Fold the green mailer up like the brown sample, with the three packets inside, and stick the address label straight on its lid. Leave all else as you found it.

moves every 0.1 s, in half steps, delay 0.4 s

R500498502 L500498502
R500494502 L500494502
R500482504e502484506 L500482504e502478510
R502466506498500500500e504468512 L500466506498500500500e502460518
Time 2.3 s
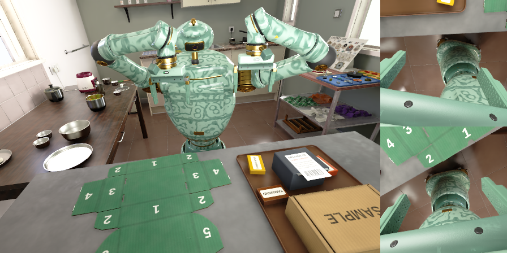C530 R481566408500600501401500515110e418522441 L556563417500600501401500514110e620539431

R502450508e508454518 L500452508e502446524
R500444506e512452518 L502444506e498442522
R500446500e512452518 L500446500e498444520
R500456498e510458514 L500456498e498452516
R500462500e508460512 L500462500e500456514
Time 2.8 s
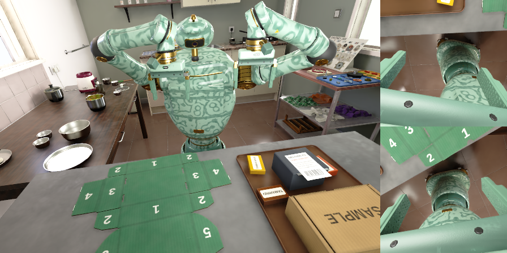C530 R482561409500600500401500515110e418518443 L556558418500600500401500514110e620534433

R500458502e508458514 L500458502e500452516
R500460502e508458512 L500458502e500454514
R500458500e508458512 L500458500e498452514
R500458498e510456512 L500458498e498450514
R498456498e510456512 L500456498e498450514
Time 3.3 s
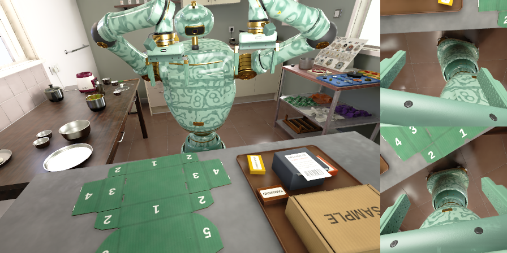C530 R482548409500600500401500515110e421506447 L556545418500600500401500514110e619520438

R498464500500500500500e508462508 L500464498e498456512
R500478498e504470504 L500476498500500500500e500464508
L498492498e500480504
R500498498 Le498494500
L500500500
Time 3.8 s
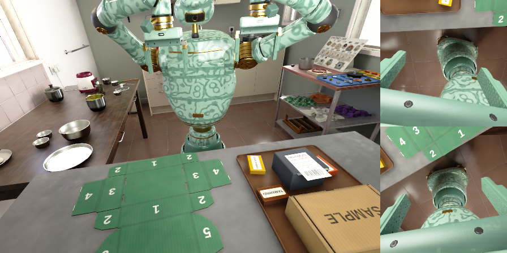C530 R482537409500600500401500515110e423495450 L556534418500600500401500514110e618507442

R500496500500500500500 L500496500500500500500
hold
E497500
L500498502 E482503
E454508
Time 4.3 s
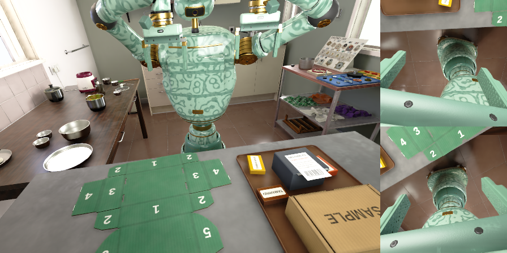C530 R481536408500600500401500515110e424491451 L556533417500600501401500514110e618503443

E420515
E388520
E365525
E353527
E354526
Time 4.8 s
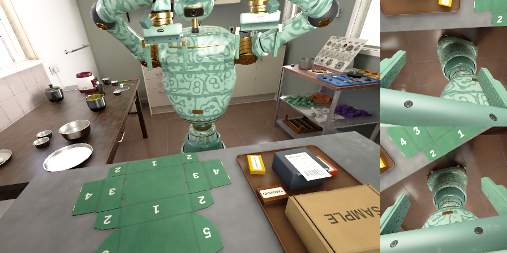C530 R482536408500600501401500515110e424491451 L556532417500600501401500514110e618503443

E369524
E394519
E429513
hold
hold
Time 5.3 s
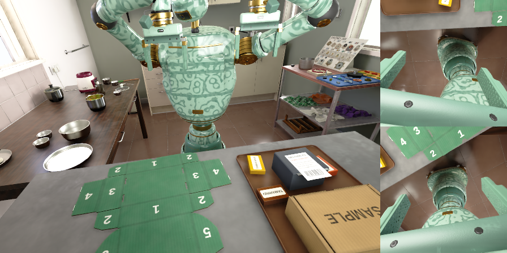C530 R482535408500600501401500515110e424491451 L556532417500600501401500514110e618503443

hold
hold
hold
hold
hold
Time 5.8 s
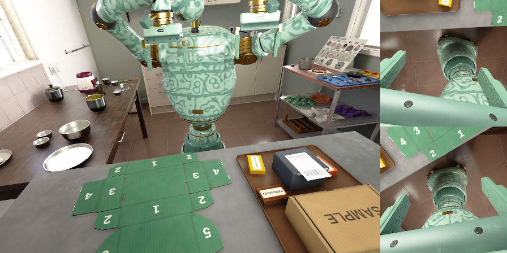C530 R482535408500600501401500515110e424491451 L556532417500600501401500514110e618503443

B501496502
B504486509
B507472517
B511458525
B514448531
B516442535
B517440537
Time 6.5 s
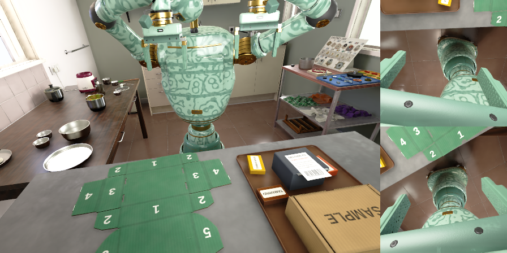C530 R480535407499600501401499513110e420491448 L554533418500600501401500512110e614503445

B516442536
B514447533
B512455527
B509467520
B505481511
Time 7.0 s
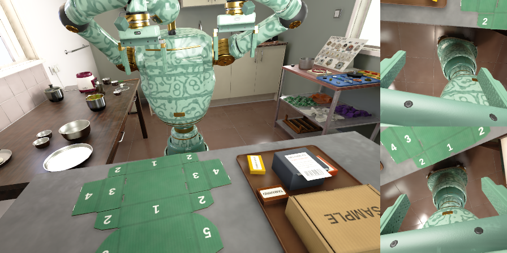C530 R462535399500600501400500501110e399491433 L535532419500600501400500499110e593503454

hold
hold
hold
hold
hold
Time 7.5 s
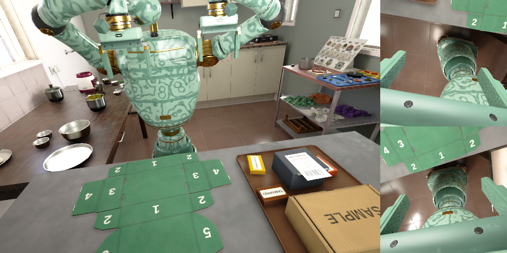C530 R454536395500600501400500494110e389491424 L525532419500600501400501493110e581503457

E506500
E524499
E552498
E585497
E616496
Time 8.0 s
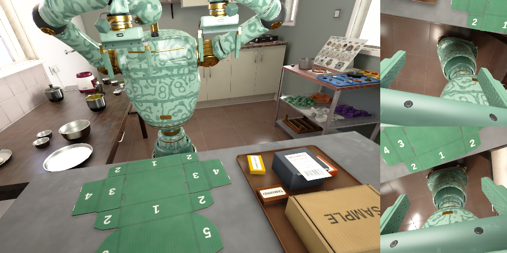C530 R455535395500600501400500494110e390491425 L526532419500600501400500493110e581503457

E640495
E654494
E658494
E651494
E634495
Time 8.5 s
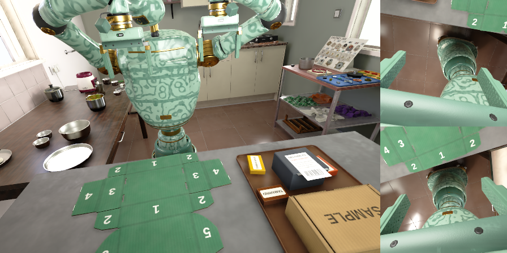C530 R455535395500600501400500494110e390491425 L526532419500600501400500493110e581503457

E608496
E575497
hold
hold
hold
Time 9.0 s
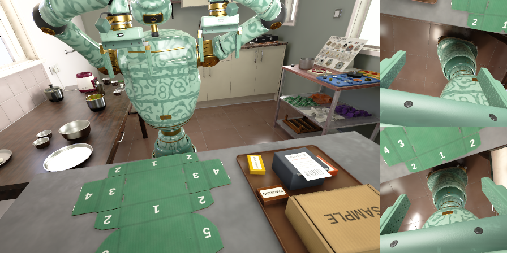C530 R455535395500600500400500494110e390491425 L526532419500600501400500493110e581503457

hold
hold
hold
hold
R515496496506512483460 L469508500504492515460
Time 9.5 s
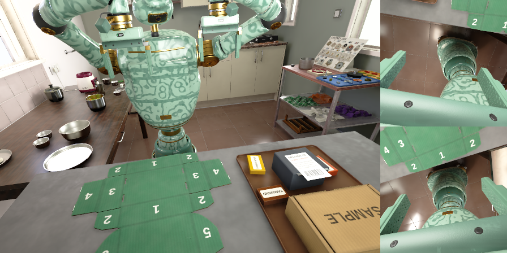C530 R455535395500600501400500494110e390491425 L526532419500600501400500493110e581503457

R531492491513526464460 L434516499511482532460
R548480479526542444460 L393516500525466553460
R558466468533554429460 L364504504538454568460
R559446458540562424500 L359484506549444573500e493572452
R551430451544566424500 L368462506555440570500
R538418441550566426500 L386440501562440564500
R523410431553564428500 L402428492569442559500
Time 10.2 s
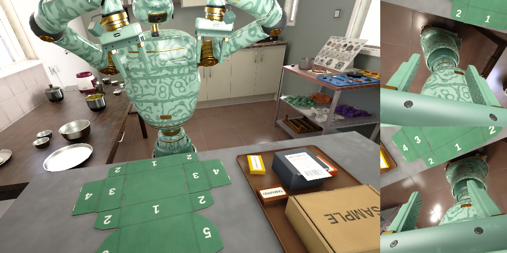C530 R461534393523597508403522512070e386498421 L513535419479598508404481480070e581510450

R507404419557562430500 L418422477575444555500
R490404412559560431500 L432420466579446552500
R473406406562556433500 L448420456583450550500e497532492
R456410400565554432500 L462422446584452546500e501520498
R438420396568552431500 L476428432587454545500
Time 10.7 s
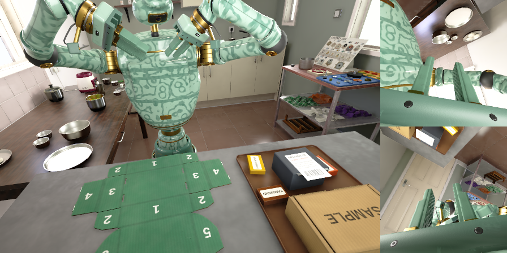C530 R473516379581557508456552573030e377517415 L481525419423560522449463422030e578525440

R425432394569550429500 L486438424588456543500
R412448394570548430500 L499450417591460543500
R402462396570544430500e466498514 L509460413591462541500
R393478400570542430500e460482523 L518474409591462541500
R390494406571540428500 L524488407591464541500
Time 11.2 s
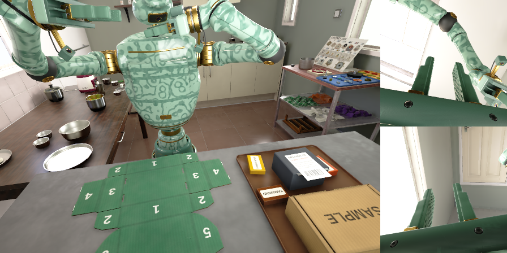C530 R465493354597505478522506597030e372528414 L469505406401511507496521402030e577532438

R395514419568536431500 L530502412588466539500
R400530431564532434500 L535514417582468536500
R402544441563532435500 L538528423581468535500
R401560447565532436500 L541540426582468536500
R402578454570534434500 L543554432586466538500
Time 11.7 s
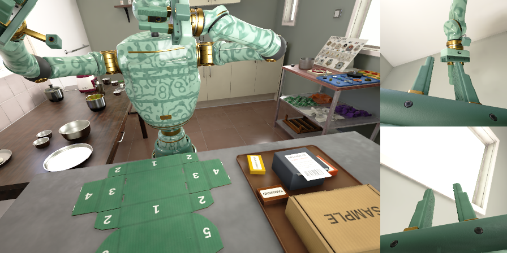C530 R440486327573478436535431563030e363526418 L471497383406485469503587450030e578528440

R410596466573536433500 L544570437589464537500
R424594482566534439500 L545572451582466534500
R447578498552528454500 L537560469564470525500
R465566507542522465500e522468511 L529550483549476518500
R472560511540520469500e507488504 L524548487543478517500
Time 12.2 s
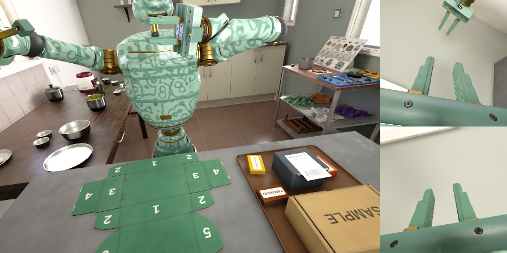C530 R415500312541491409492401506030e361505427 L480506364424493436475595520030e578513445

R476564513540518469500e501496503 L523550489543478517500
R483572521543520468500e500496504 L524556496547478517500
R489578532545522467500e490506502 L526560502549476518500e470456512
R492580538547522468500e479522498 L526562506551474519500e464456509
R497576543546520469500e470530497 L523562512550474516500e454448511
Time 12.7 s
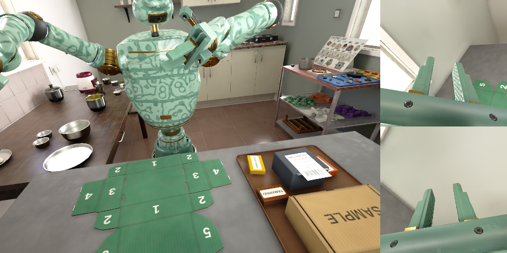C530 R401520311520522405449419471030e366495431 L489522355441518422446563555030e573500448

R500568549545520473500e472530497 L521558517547474512500e446442514
R502564555543520477500e474530498 L522556522546474511500e461462507
R505564558545520477500e478532496 L526558524547472512500e489492499
R512574580554524476500e478534496 L532574543560462514500e521526488
R518584607568528476500e479532497 L538592568578452514500e542550483
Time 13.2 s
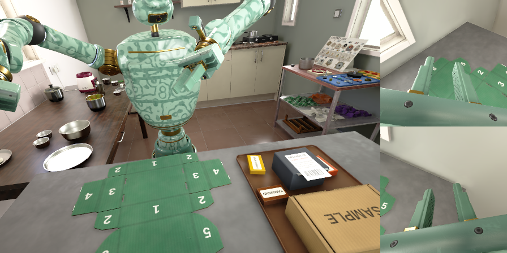C530 R398540318514553416423452457030e362499430 L496538356453544424425526561030e565489451

R519578632576528482500e487520498 L544592596587444509500e542554483
R521566647577526489500e494512499 L546582614590442502500e533550483
R518550654577522498500e496508498 L550562629590442493500e522538486
R512534651573518505500e499508497 L551544632585444486500e517532488
R506516601548510506500e502504496 L535522591555464487500e509520491
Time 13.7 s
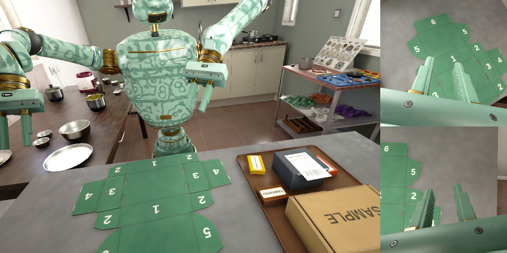C530 R401559338514583446408491462030e356507430 L504556365468575442408490538030e565490450

R502506541521504503500 L514508538524484492500
R499500506
L500500500
hold
hold
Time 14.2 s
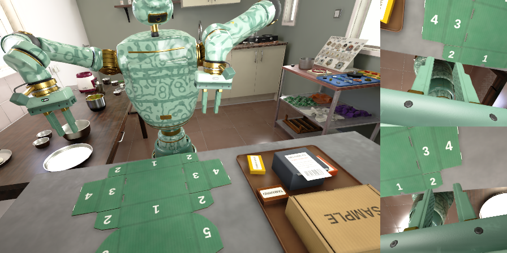C530 R404570373511599499403510480030e354509430 L515570395489599495402488483030e572499447

R502498501
L502500501
hold
L501498503
L501498503
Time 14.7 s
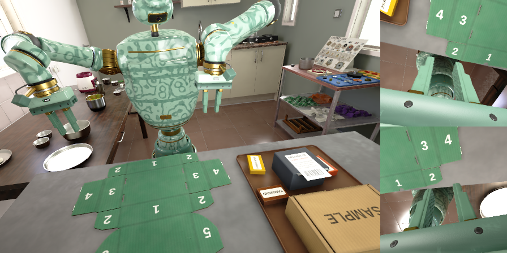C530 R404570374510599502402510481030e355509430 L516570396490599498402490480030e571499447

hold
R498510499 L503510499e507516495
R495534491 L508534493e516540486
R494564481 L514564485e524566478
R490588471 L520590477e520574474
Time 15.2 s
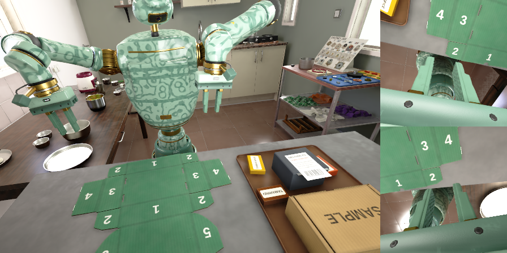C530 R405570374510599502402510481030e355509430 L516570396490599498402490480030e571499447

R487604467 L525604472e509566473
R486608464 L526608470
R489610463 L524610469
R491608460 L524610469
R492600462 L522600469
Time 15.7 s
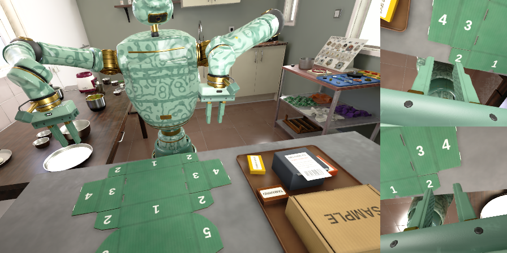C530 R403582370510599502402510481030e355515427 L519582393490599498402490480030e575511443

R494580468 L518580473
R497554479 L511552483
R500524491 L506524492
hold
hold
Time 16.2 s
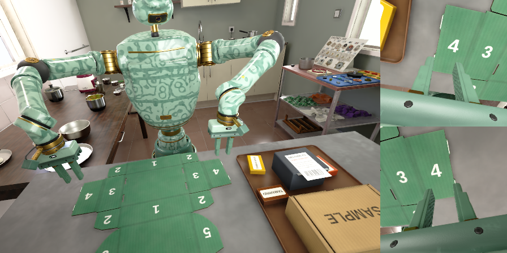C530 R400610360510599503402511481030e361532419 L525611385490600498402490480030e574527436

hold
hold
hold
L497498501
hold
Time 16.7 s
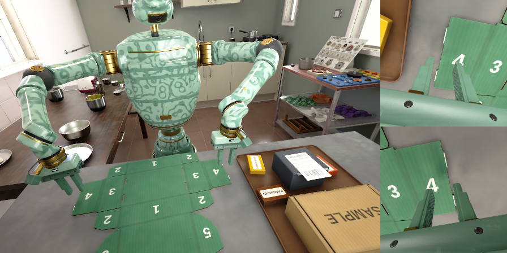C530 R400617357510599502402510480030e364537417 L527618383490599498402490480030e573531434

hold
L500498500
hold
R499500502
R497512501 L499510502
R495524502 L497524501
R496532500 L497532501
R497532501e509514495 L500532500
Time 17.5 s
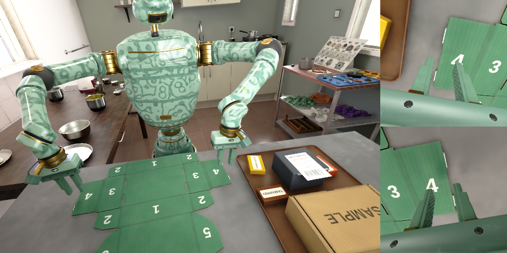C530 R400617357510599502402510480030e363537417 L526618382490599498402490480030e573531434

R502530501e512512495 L500530500
R501526503 L499526502
R501516503 L499516502
R499514502
hold
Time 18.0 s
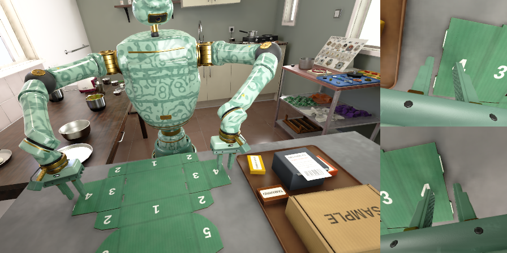C530 R399624357510599502402510480030e364540417 L526624382490599498402490480030e572535433

L501516503501500503500
hold
hold
R513506504 L485506499
R526498506 L472498497
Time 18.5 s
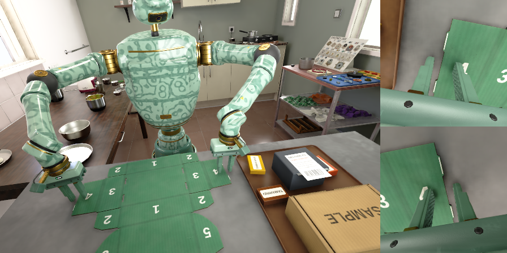C530 R399625357510600501402510480030e366541416 L526625382491600497402490481030e571536432

R528494507 L470494497
R513488504 L487486498
R511474505 L491474500
R515462505 L488462501
R522454504 L479454498
R530452506 L469450496e487468494
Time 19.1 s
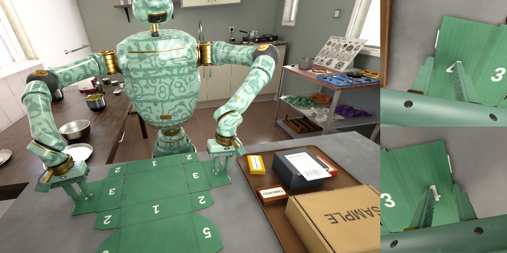C530 R402625358509600502402509480030e366540416 L523625382491600498402491480030e569535431

R538456508 L461456494
R544464511 L456464494
R547476510 L456474494
R537486507 L465486494
R494500499e497496501 L507500504
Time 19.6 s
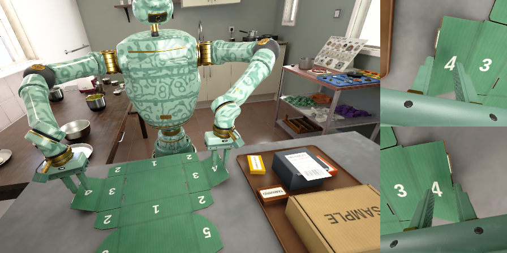C530 R405616359509600501402509481031e365535416 L520616381491600498402491480031e569530431

R449512490 L553512510
R429514485 L572514513
R441506480 L564506502
R485490450492502498500 L534490459492500498500
R532478418482502496500 L503476412484498496500
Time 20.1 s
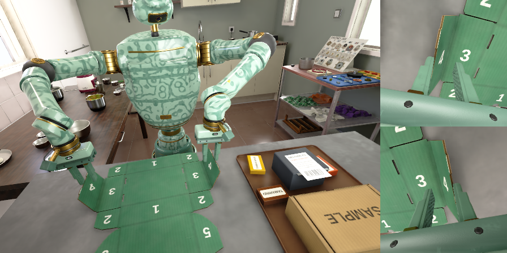C530 R411610360509600502402509480030e367531415 L514610380491600498402491480030e566526429

R569486409478502496500 L471484392478498496500
R588504421478502496500 L447504396478498496500e426512448
R596532445483502498500 L433532415484498496500
R588556467 L433556438
R556562485 L456562467
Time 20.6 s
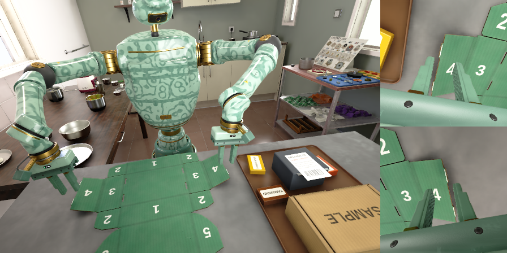C530 R403610349512599496402511481030e368535415 L526609373491599492402489481030e570528432

R522554495 L481554488
R504538502 L496538500
R501528503 L497528501
R500516500 L499516502
hold
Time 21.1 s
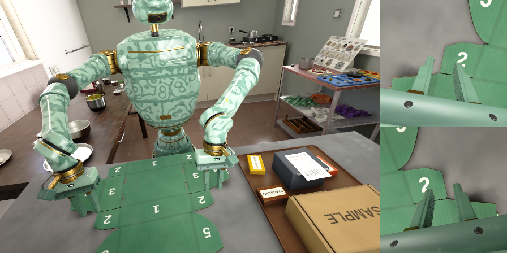C530 R423619336513598486402510481030e389545409 L512619353493598482402490481030e551537420

L500502500
hold
R502504501 L498502499
R510502503 L490500497
R519500503e510494498 L480498495
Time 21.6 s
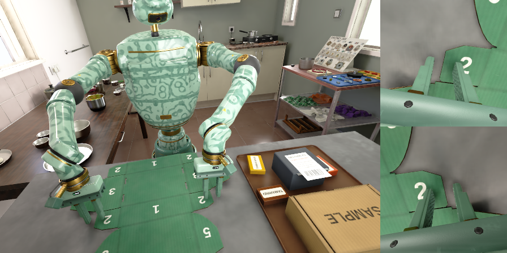C530 R423625336513598485402510481030e392549409 L512625353493598481402490481030e550541420

R525498503e513492497 L476498495
R521498503 L482498496
R512494504 L492494498
R505488503 L494488499
R507476504 L493474501
R513464504 L488462501
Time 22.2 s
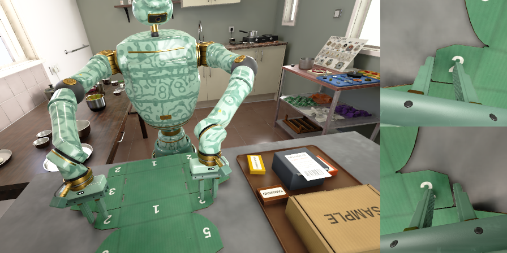C530 R426625336513598485402510481030e393548408 L508625352494598482402490481030e547542419

R524450505 L479452498
R534444508 L466446497499500502500e484466496
R546450511 L453450495
R546462511501500494500 L454462493498500504500
R505482503504500482500 L497482501496500518500
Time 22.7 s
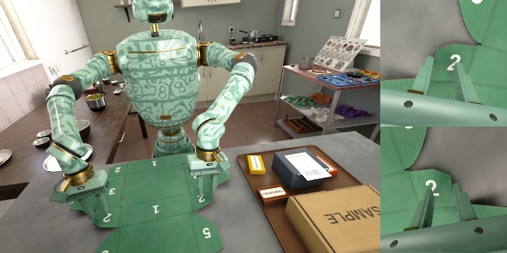C530 R428620337512598485402509481030e392545408 L507619352494598481402490480030e547539419

R457504492507500468500 L545502509493500532500
R439528488509500460500 L564528511492500543500
R453542490509500455500 L548546511491502545500
R479546497507500459500 L521548506491500540500
R502536501506500465500 L498536499492500534500
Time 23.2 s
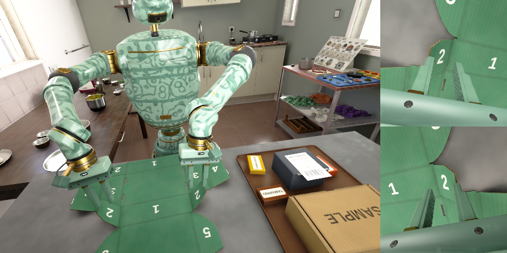C530 R433610338520597486403517481030e392539408 L503610351487597479403483481030e546533418

R523512507504500478500 L476508495496500522500
R537486511501500489500e489512504 L465484494498500513500
R542462510e473496505 L456462494
R542452510 L453452495500500500500
R553458510499500502500 L445458493500500496500e469464478
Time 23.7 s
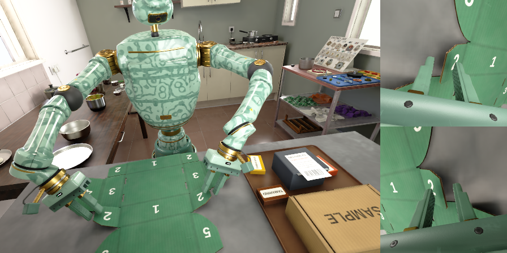C530 R426620336552585493415551484030e388554410 L509620352455585473415450483030e565548428

R563470513499500506500 L438472490502500492500e452468472
R568490516498500508500 L433492487502500492500e440482468
R566510515497500510500 L433510487502500492500
R556530512499500511500 L443530490503500490500
R547540510500500509500 L454540493500500491500
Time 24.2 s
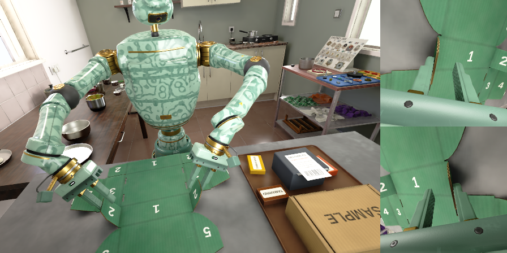C530 R438611339553584492416552483030e385553410 L497611350454584473416449483030e560544425

R532548507 L469548496501500494500
R520546505499500502500 L479546497
R510532503 L490530497
R500508500 L500508500
R486472497498500508500 L515474505501500494500
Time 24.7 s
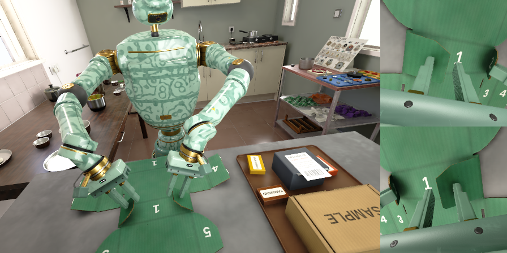C530 R454618342546589492412544483030e395554409 L482618347461589475412456483030e542546417

R467440495497500514500 L534440508503500486500
R445418490495500520500e461434494 L555416511503500479500
R430420497496500522500 L565418523504500478500e533422510
R412438533500498527500 L572438562512502477500e551418523
R399460573507496530500 L568460605517502475500
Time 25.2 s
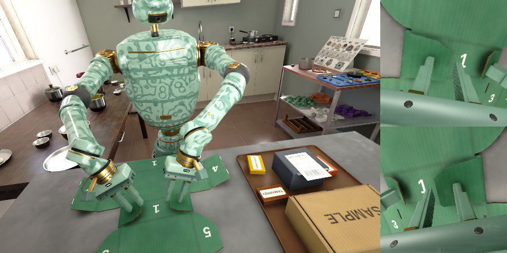C530 R453618341542590491410540482030e396555409 L483618347464590475410459482030e541547417

R400484607514496527500 L549484636522504478500
R413506622516496521500 L530504647523504485500
R428528627514498516500 L517526647521502490500
R444544626513498511500 L508544642517502493500
R458566622510498507500 L498566631
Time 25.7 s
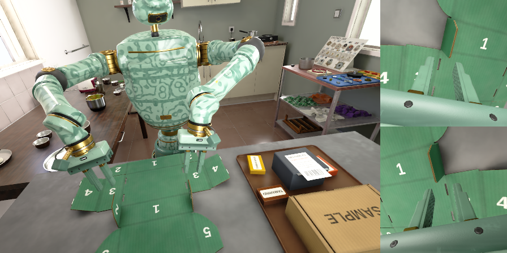C530 R429602353519598493403517481030e374536412 L500603366485598486404482481030e555524424

R469582607 L492580612
R483576565 L492574570504500500500e509548495
R495558524e496524503 L496558527e504550493
R501542503 L501540503
R502528501 L500528500
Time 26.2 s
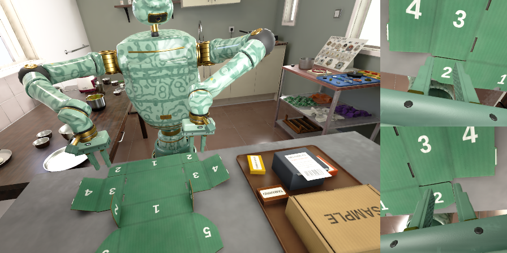C530 R415616384510600501402510481030e354538423 L501616400490599496402489481030e563524428

R499514502 L499514502
R499506502
hold
L499508502
R501506503 L497508501
